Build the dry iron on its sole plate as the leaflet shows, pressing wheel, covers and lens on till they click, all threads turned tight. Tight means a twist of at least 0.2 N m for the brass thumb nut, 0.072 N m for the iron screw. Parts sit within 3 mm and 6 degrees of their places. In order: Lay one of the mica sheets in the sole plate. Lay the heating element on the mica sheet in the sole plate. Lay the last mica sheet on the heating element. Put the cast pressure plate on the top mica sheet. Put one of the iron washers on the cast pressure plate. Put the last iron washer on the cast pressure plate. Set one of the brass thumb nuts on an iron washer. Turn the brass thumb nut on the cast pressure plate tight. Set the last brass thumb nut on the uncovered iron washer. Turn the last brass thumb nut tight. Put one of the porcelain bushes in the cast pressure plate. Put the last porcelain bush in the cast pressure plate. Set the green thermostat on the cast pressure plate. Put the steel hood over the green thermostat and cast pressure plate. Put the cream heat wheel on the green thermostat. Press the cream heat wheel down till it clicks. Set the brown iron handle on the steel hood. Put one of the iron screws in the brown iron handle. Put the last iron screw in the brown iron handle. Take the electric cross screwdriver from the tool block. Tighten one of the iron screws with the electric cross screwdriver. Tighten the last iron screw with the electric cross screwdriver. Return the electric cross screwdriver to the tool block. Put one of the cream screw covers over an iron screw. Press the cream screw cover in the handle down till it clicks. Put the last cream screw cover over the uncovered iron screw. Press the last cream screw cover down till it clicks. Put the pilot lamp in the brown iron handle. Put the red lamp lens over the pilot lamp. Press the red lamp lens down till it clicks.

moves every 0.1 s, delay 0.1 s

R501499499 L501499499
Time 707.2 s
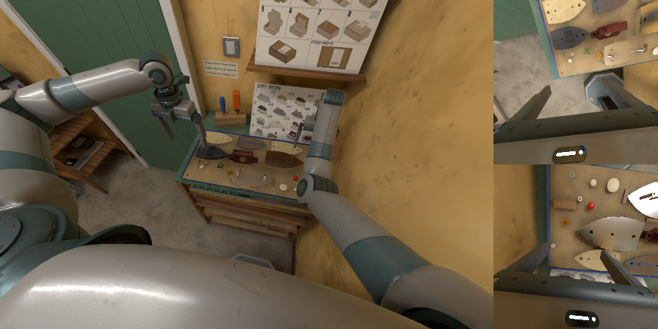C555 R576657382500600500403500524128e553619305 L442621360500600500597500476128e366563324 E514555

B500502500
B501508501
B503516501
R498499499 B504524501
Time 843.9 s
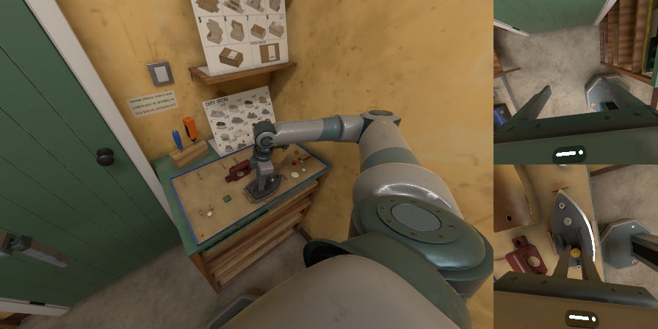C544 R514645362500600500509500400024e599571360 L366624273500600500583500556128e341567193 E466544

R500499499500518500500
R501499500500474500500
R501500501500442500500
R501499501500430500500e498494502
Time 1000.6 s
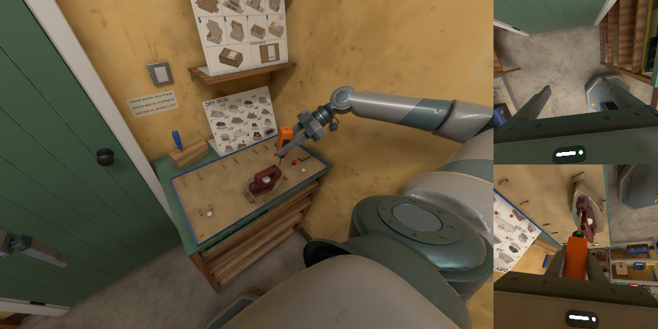C544 R528605376429570494509500400042e638550322 L366624274500600500583500556128e341567193 E466544

hold
hold
R500486498
R500472498
R497454496
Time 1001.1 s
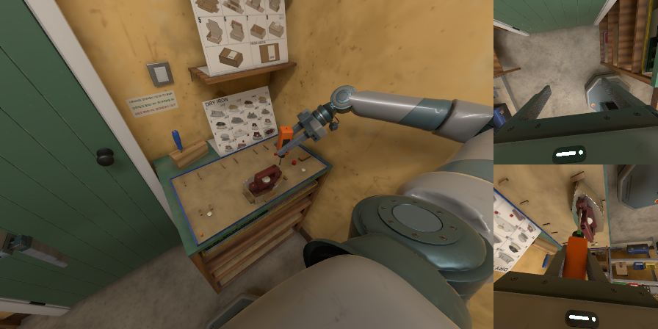C544 R528603376429570494509500400042e638550322 L366624274500600500583500556128e341567193 E466544

R491446492
R477453483
R461466473500500500500
R447482464
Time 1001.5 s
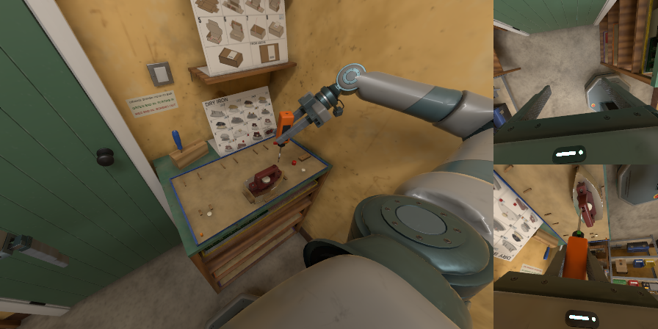C544 R524587373429571494508500400042e638550323 L366624274500600500583500556128e340567193 E466544

R441492460500501500500
R447501463
R458508469
R472516478
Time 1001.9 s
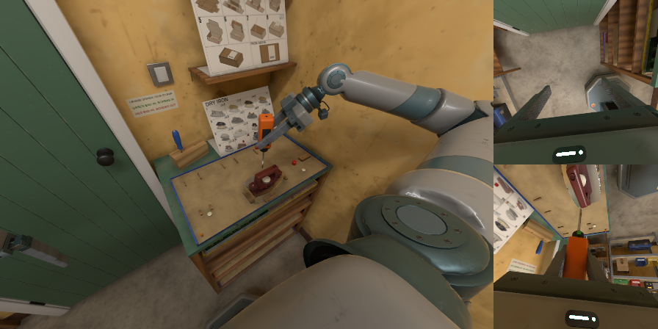C544 R506586361430571495507500400042e632552332 L366624274500600500583500556128e341567193 E466544

R483523486
R492529492
R497532496
R500529498
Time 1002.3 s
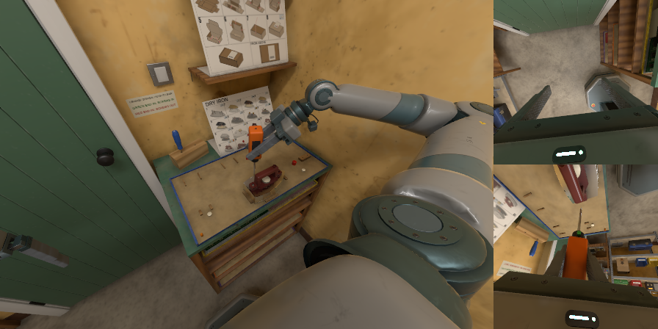C544 R500594357430571495507500400042e629554336 L366624274500600500583500556128e341567193 E466544

R501522498
R501512499
hold
hold
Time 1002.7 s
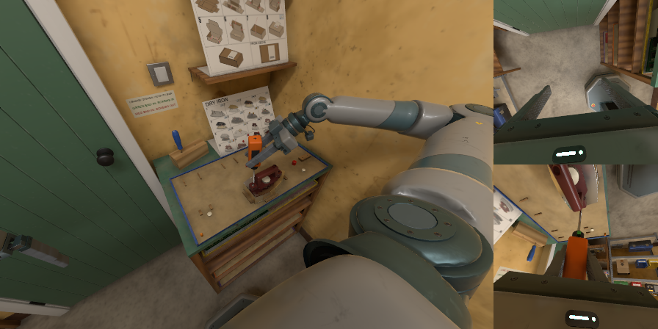C544 R500601357429571495507500400042e629555336 L366624274500600500583500556128e341567193 E466544

hold
R500503499
R500508499500500501500
R500510499
R501508499
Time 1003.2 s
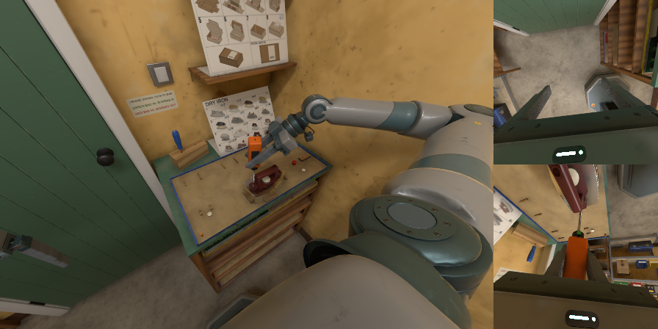C544 R500603357429571495507500400042e629556336 L366624274500600500583500556128e341567193 E466544

R500505498
R500504498
R499504498
R499505498500500500500
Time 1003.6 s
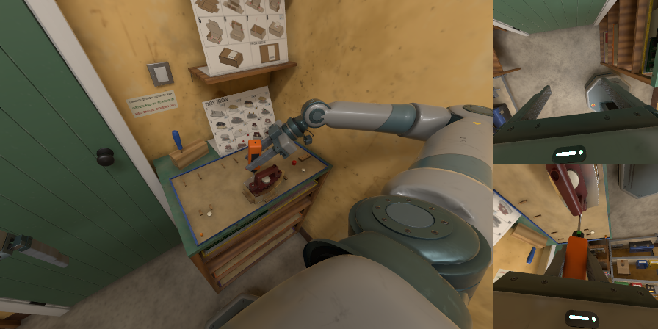C544 R500605357429570495507501400042e629556336 L366624274500600500583500556128e341567193 E466544

hold
R499506499
hold
hold
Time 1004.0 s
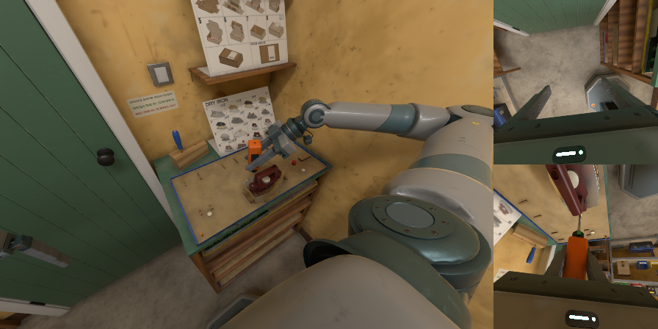C544 R500605357429571496507501400042e629556336 L366624274500600500583500556128e341567194 E466544

hold
hold
R499506499
hold
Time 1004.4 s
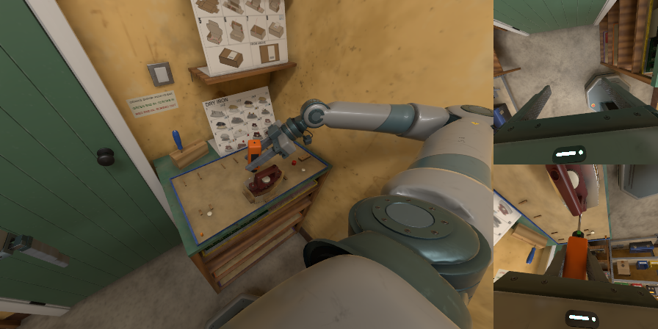C544 R500605358429571495507501400042e629556336 L366624274500600500583500556128e341567194 E466544

R499506499
hold
R500506498
hold
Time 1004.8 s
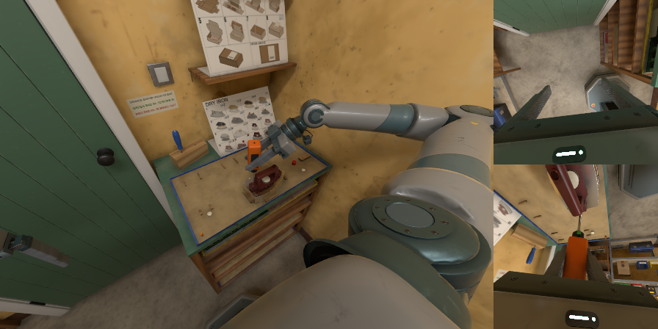C544 R500605358430571495507501400042e629556337 L366624274500600500583500556128e341567194 E466544

R499506498
R499506499
R499506499
hold
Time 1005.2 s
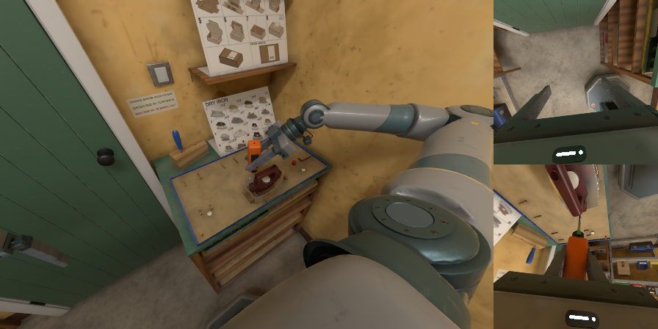C544 R500606357429571496507501400042e629556337 L366624274500600500583500556128e341567194 E466544

R499507499
hold
hold
hold
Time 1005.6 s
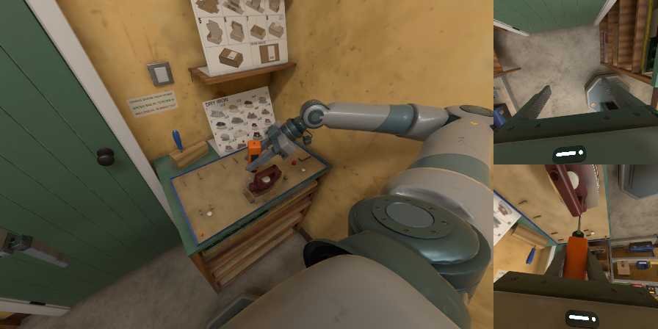C544 R500606358430571495507501400042e629556337 L366624274500600500583500556128e341567194 E466544

hold
hold
hold
hold
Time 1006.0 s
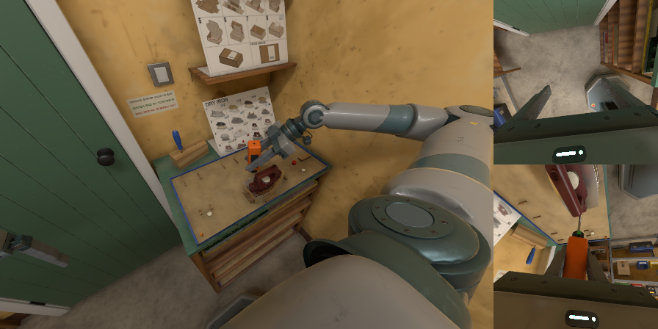C544 R500606358430571495507501400042e629556337 L366624274500600500583500556128e341567194 E466544

hold
hold
hold
R500504499
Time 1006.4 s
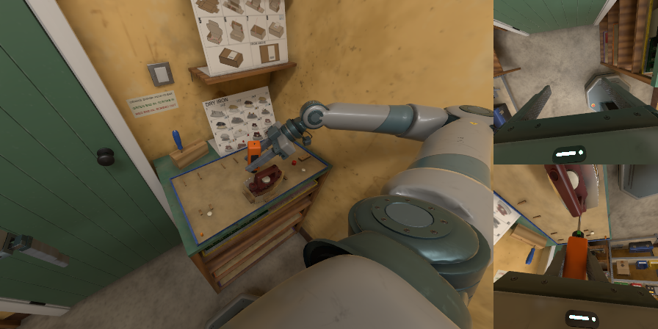C544 R499606357429571495508500400042e629556337 L366624274500600500583500556128e341567194 E466544

hold
hold
hold
hold
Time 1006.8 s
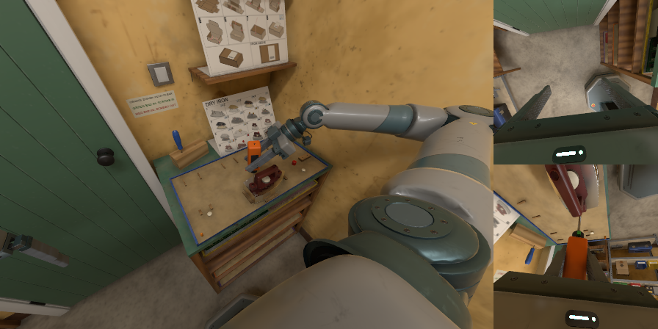C544 R499606357429571494508500400042e629556337 L366624274500600500583500556128e341567193 E466544

hold
R501502499
R501500499
R502499499500501500500
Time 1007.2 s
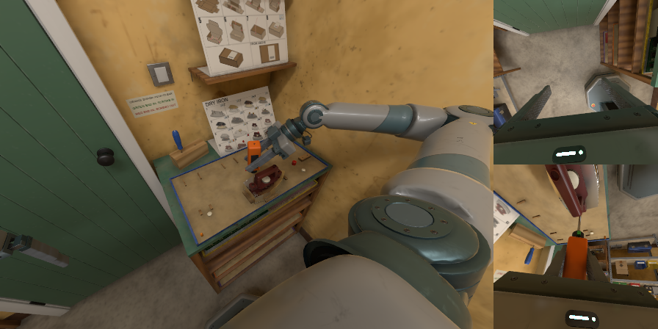C544 R499606357429571494509500400042e628556337 L366624274500600500583500556128e341567193 E466544

R502498499500499500500
R502497499
R502496499
R501495499
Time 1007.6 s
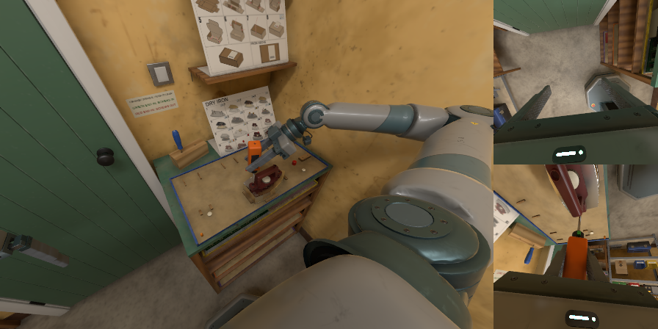C544 R500606357429570493509500400042e629556336 L366624274500600500583500556128e341567193 E466544

R501494498
R501493498
R501494498
hold
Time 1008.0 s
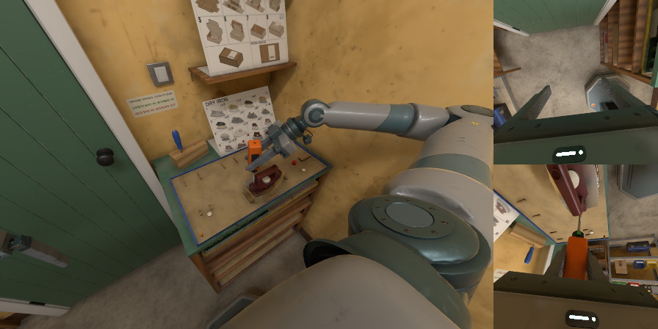C544 R500605357429570493509500400042e629556336 L366624273500600500583500556128e341567193 E466544

hold
hold
hold
R501486499
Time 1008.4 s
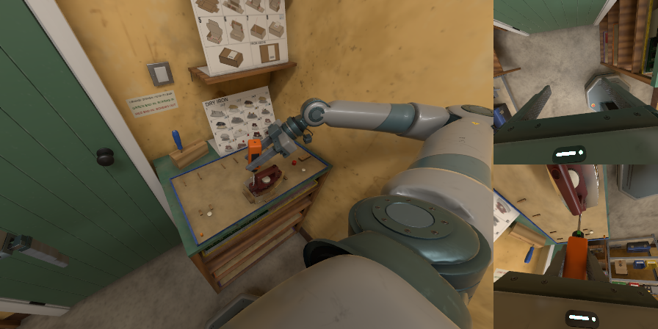C544 R500605357429571493509500400042e629556336 L366624274500600500583500556128e341567193 E466544

R501472499
R504455501
R510447504
R524452514
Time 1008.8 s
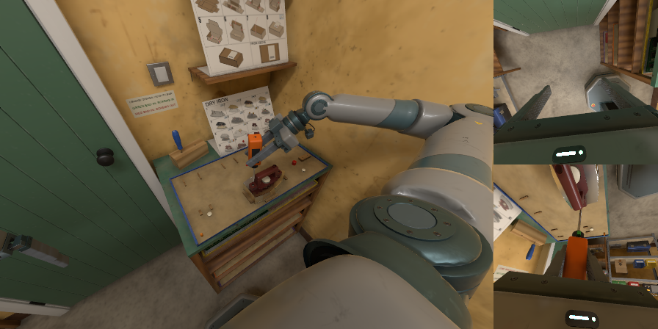C544 R500598357429571494509500400042e629555336 L366624274500600500583500556128e341567193 E466544

R539465525500501500500
R553481534e521491473
R559492538500502500500e521494472
R554502534
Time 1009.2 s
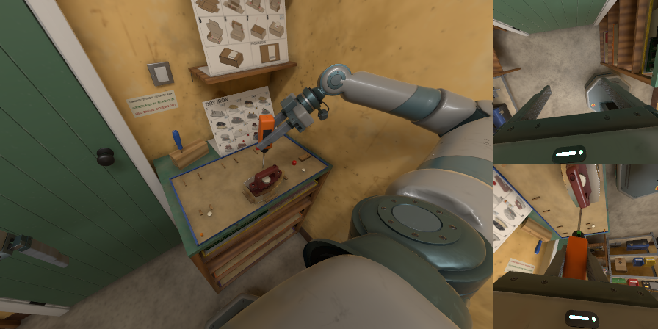C544 R511585364430571494509500400042e633551330 L366624274500600500583500556128e341567193 E466544

R543510527
R529518518
R518524511
R509529505
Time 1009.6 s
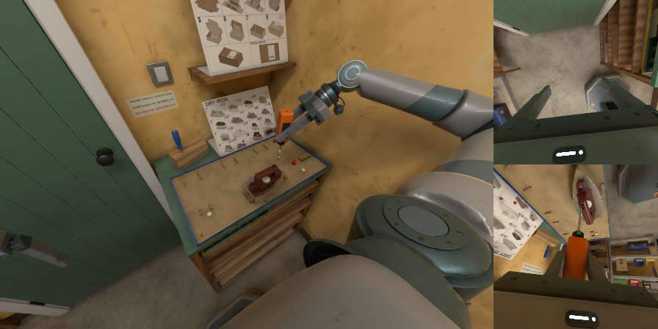C544 R526587374429570495508500400042e638550323 L366624274500600500583500556128e340567193 E466544

R505532501
R503529499
R501522499
R500512499
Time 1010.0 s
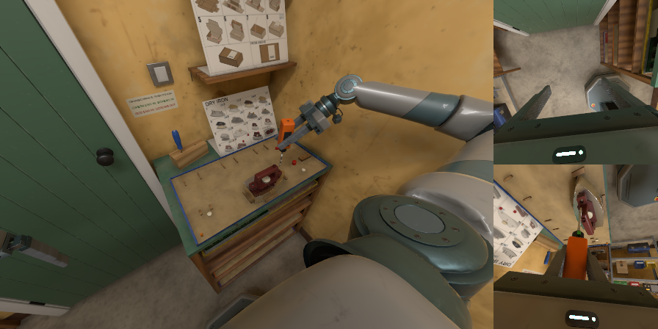C544 R529598376429571495508500400042e639550321 L366624274500600500583500556128e341567193 E466544

R500505498
hold
hold
hold
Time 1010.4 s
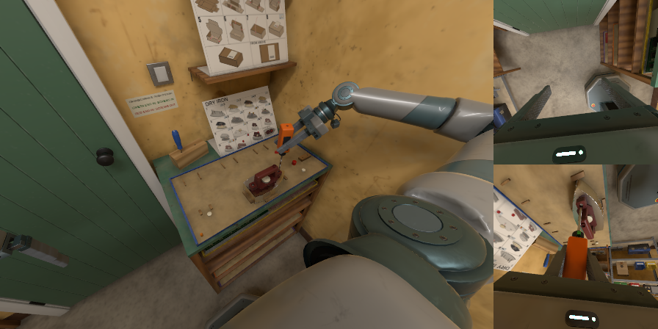C544 R529601376430571495508500400042e639550321 L366624274500600500583500556128e341567193 E466544

R500504499500501501500
R500509499
R500511499
R500509499
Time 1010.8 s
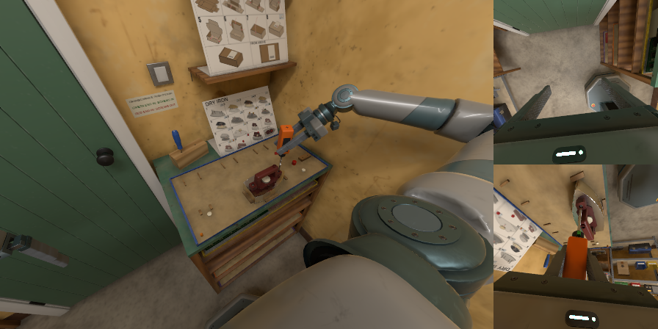C544 R529603376429570495507500400042e639550321 L366624274500600500583500556128e341567193 E466544

R500507498
R499505498
R499504498
R499505498
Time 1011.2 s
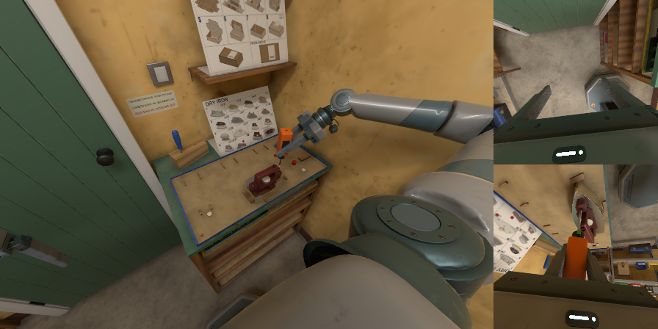C544 R528606376429570496507500400042e639550321 L366624274500600500583500556128e341567193 E466544

hold
hold
hold
hold
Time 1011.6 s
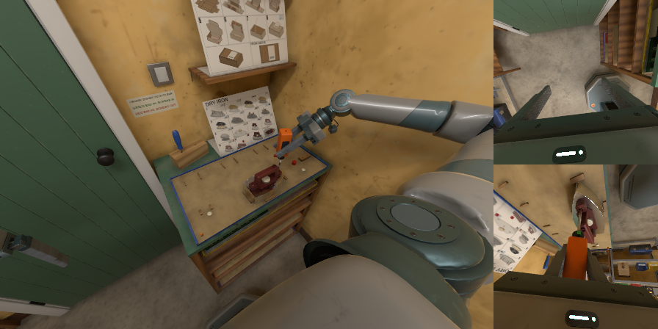C544 R528606376429570496507501400042e639550322 L366624274500600500583500556128e341567194 E466544

hold
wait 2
R500504499500500501500
hold
hold
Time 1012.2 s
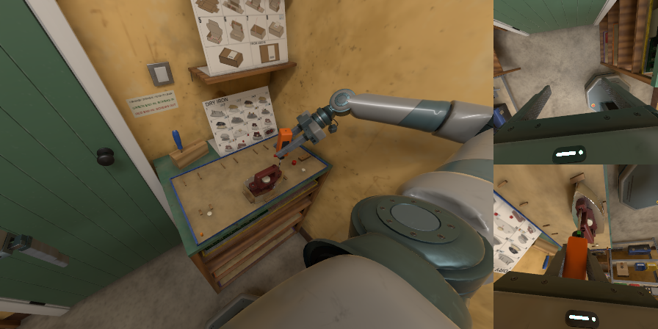C544 R528606376429570495508501400042e639550322 L366624274500600500583500556128e341567194 E466544

hold
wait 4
R500502500
R501500500
R501499499500501500500
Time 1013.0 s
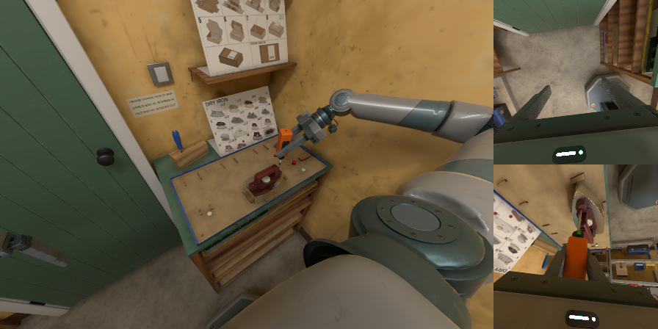C544 R528606376429570494509501400042e638550322 L366624274500600500583500556128e341567194 E466544

R501498499500500500500
R501497499500499500500
R501496499
R501494499
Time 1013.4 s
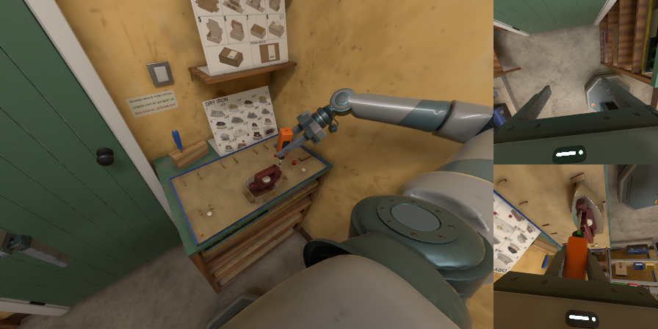C544 R528606376429570494509501400042e639550322 L366624274500600500583500556128e341567193 E466544

R501493499
hold
R501494498
R500497498
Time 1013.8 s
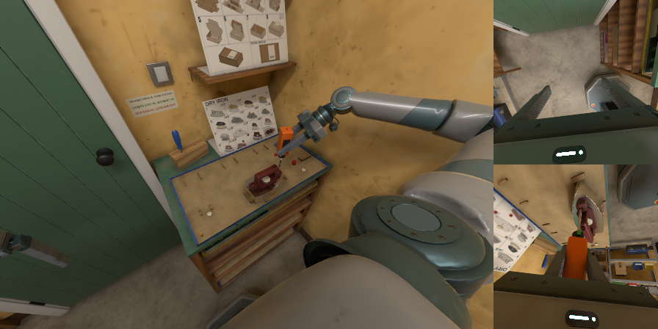C544 R529604376429570494509501400042e639550322 L366624274500600500583500556128e340567193 E466544

hold
hold
R500486499
R499472499
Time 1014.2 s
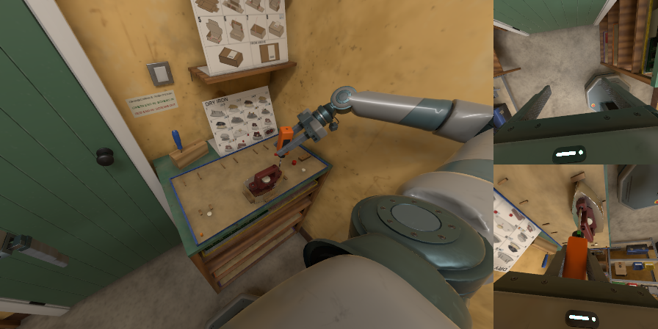C544 R529604376429570494509501400042e639550322 L366624274500600500583500556128e341567193 E466544

R493457502500502500500
R483451506500504500500
R465460515500509500500
R447475524500514500500
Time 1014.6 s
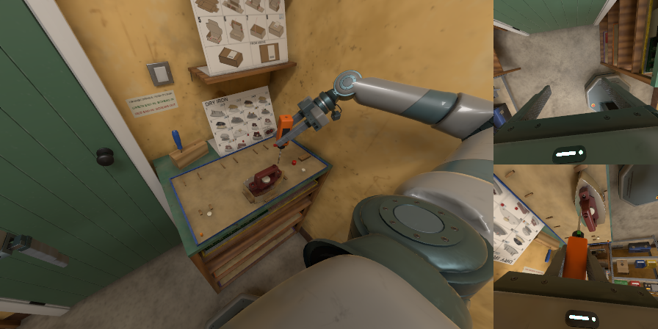C544 R526591377429570496507501400042e638550323 L366624274500600500583500556128e340567193 E466544

R433488531500518501500
R426494534500520501500e454515556
R424496535500520501500e447513557
R424496535501521501500e440511556
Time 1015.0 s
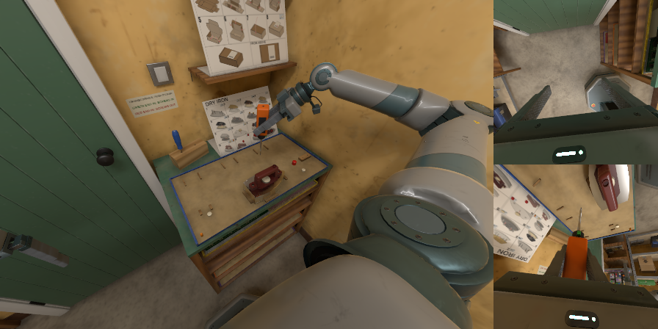C544 R504588388430571509487500401042e627555338 L366624274500600500583500556128e341567193 E466544

R424497535501521500500e433510555
R424497535501521500500e427509552
R424498535501521500500e422506548
R424498535501521500500e418506543
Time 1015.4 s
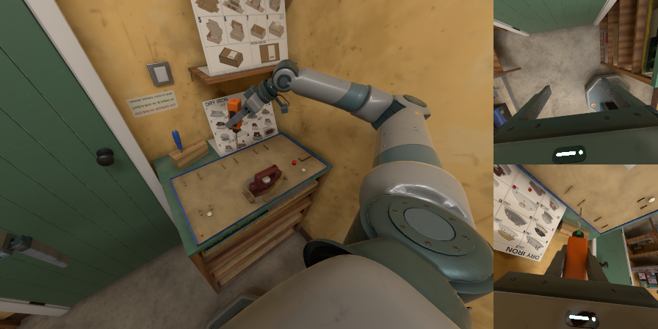C544 R479587400434571525464500407042e606558356 L366624273500600500583500556128e341567193 E466544

R425498535501521500500e412503538
R427499534501521500500e413503531
R436507530501518500500e420503523
R448518524501515500500
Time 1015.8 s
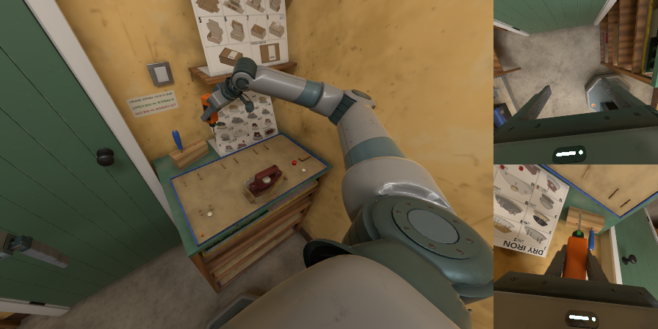C544 R455588412442571540443500418042e579560369 L366624273500600500583500556128e341567192 E466544

R465532518501510500500
R476540515
R476536520
R469526528501500501500
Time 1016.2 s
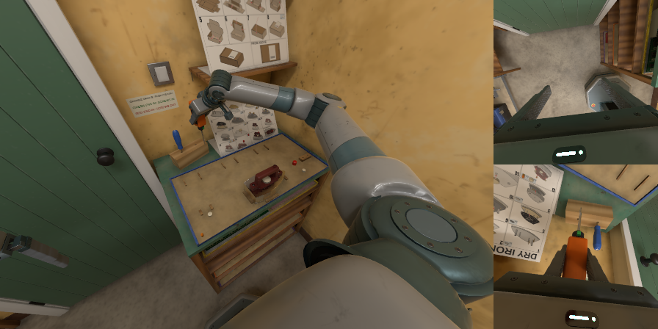C544 R442598419447571546434500425042e562563373 L366624273500600500583500556128e341567192 E466544

R463514533
R463506533e453501502
R470502526
R480499518502500500500
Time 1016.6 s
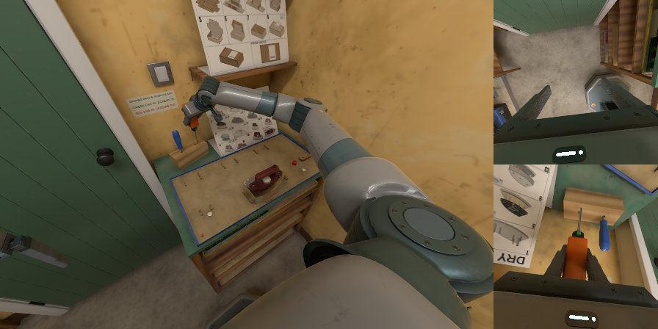C544 R430604429446571546435500424042e549567373 L366624273500600500583500556128e341567192 E466544

R490498509
hold
hold
hold
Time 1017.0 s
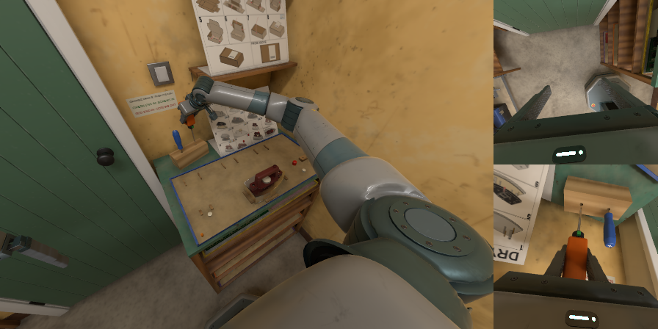C544 R426604433446570547435501424042e543567374 L366624273500600500583500556128e341567192 E466544

hold
hold
hold
R503498499
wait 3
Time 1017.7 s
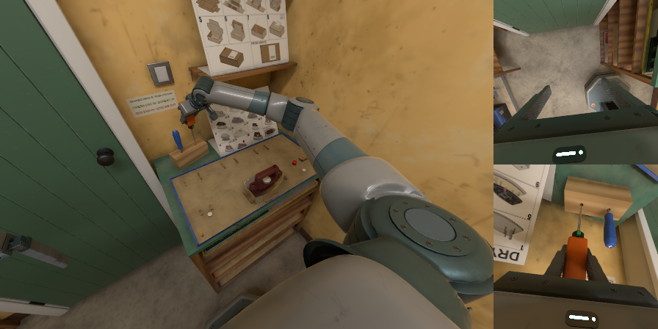C544 R426604433446570547435501424042e543567374 L366624273500600500583500556128e341567192 E466544

hold
R500505500
R499511502
R499518501
R500520501
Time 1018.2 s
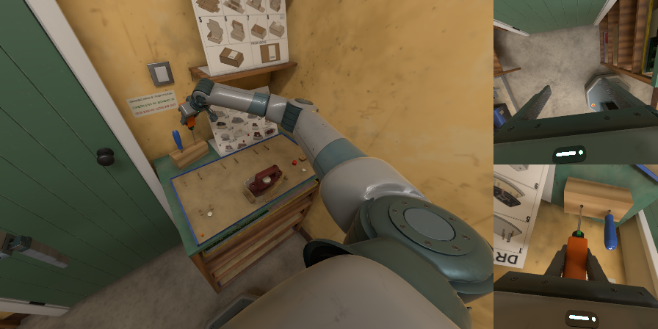C544 R426606433446570547435501424042e543568374 L366624273500600500583500556128e341567192 E466544

R501526499
R502532499
R502537499
R502544500e496518497
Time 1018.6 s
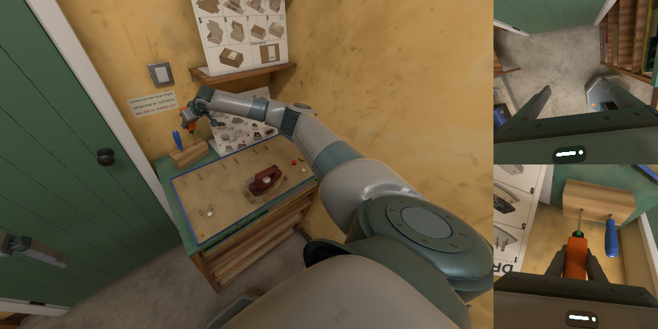C544 R425611434445568548435501424042e542571374 L366624274500600500583500556128e341567194 E466544

R500543503
R501515501
R503503498
R503500497
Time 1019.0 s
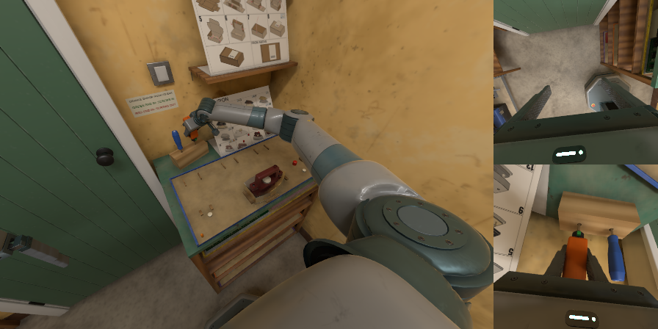C544 R426624433446570547435500424042e542576371 L366624273500600500583500556128e342567192 E466544

hold
hold
hold
hold
